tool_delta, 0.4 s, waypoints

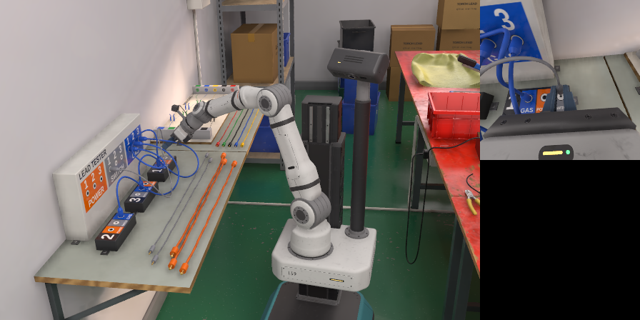R -344 803 1988, -75 65 14, 18 0 98, 11. Base. Camera 897, -2 41 91, 100 5 0

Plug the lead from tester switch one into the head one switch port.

R490499508500501500489 B500500500
